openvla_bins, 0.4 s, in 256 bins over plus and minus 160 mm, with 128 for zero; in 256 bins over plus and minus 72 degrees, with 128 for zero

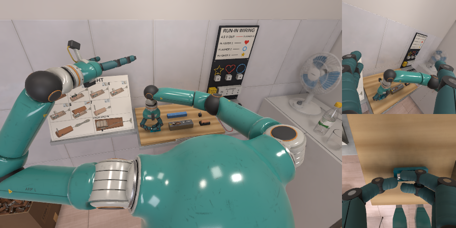R -105 84 1028, -6 79 62, 96 -12 24, 3, tips 0 -11 129, 12 10 131, -12 9 130. L -187 -173 612, 44 -47 76, 88 5 -48, 126, tips 0 75 145, 12 -74 147, -12 -74 147. Base. Camera 731, 5 -79 -61

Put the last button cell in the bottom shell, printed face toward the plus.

128 128 128 128 128 128 0 128 132 128 128 124 128 128 125 128 128 128 128 128 128 128 255 128 128 128 128 128 128 128 128 128 128 128 128
